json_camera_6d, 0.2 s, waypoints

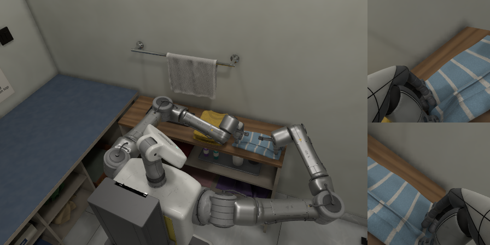R 477 140 1451, 9 73 68, 44 -64 63, 17, tips 16 34 134, 25 67 136, 7 67 135, -11 67 132. L 293 89 1528, 8 73 68, -43 64 -63, 17, tips 16 -34 134, 25 -67 135, 7 -67 136, -11 -67 132. Base. Camera 1161, -9 -73 -68
{"right": {"position": [0.477, 0.140, 1.451], "rotation": [-0.895, -0.243, 0.375, 0.438, -0.641, 0.630], "gripper": 0.017, "thumb": [0.016, 0.034, 0.134], "index": [0.025, 0.067, 0.136], "middle": [0.007, 0.067, 0.135], "ring": [-0.011, 0.067, 0.132]}, "left": {"position": [0.293, 0.089, 1.528], "rotation": [0.897, 0.241, -0.369, -0.433, 0.641, -0.633], "gripper": 0.017, "thumb": [0.016, -0.034, 0.134], "index": [0.025, -0.067, 0.135], "middle": [0.007, -0.067, 0.136], "ring": [-0.011, -0.067, 0.132]}, "base": [0.000, 0.000, 0.000]}

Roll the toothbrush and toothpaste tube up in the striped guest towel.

{"right": {"position": [0.475, 0.125, 1.437], "rotation": [-0.895, -0.242, 0.375, 0.438, -0.641, 0.631], "gripper": 0.017, "thumb": [0.015, 0.034, 0.135], "index": [0.024, 0.067, 0.136], "middle": [0.007, 0.067, 0.136], "ring": [-0.011, 0.067, 0.132]}, "left": {"position": [0.291, 0.073, 1.513], "rotation": [0.897, 0.241, -0.369, -0.433, 0.641, -0.633], "gripper": 0.016, "thumb": [0.016, -0.034, 0.134], "index": [0.024, -0.067, 0.136], "middle": [0.007, -0.067, 0.136], "ring": [-0.011, -0.067, 0.132]}, "base": [0.000, 0.000, 0.000]}
